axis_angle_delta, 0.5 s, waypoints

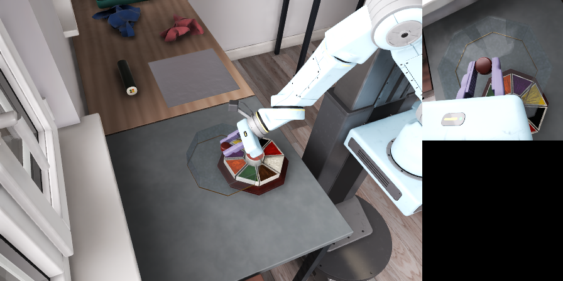R -143 -528 166, -16 -81 -56, -98 19 1, 26. Base. Camera 384 -785 865, -60 24 -76, 37 93 1

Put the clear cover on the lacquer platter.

position: -1.9 9.7 -2.5; rotation: 0.34 -0.13 0.93 1.2; gripper: 1.7
base: 0.0 0.0 0.0
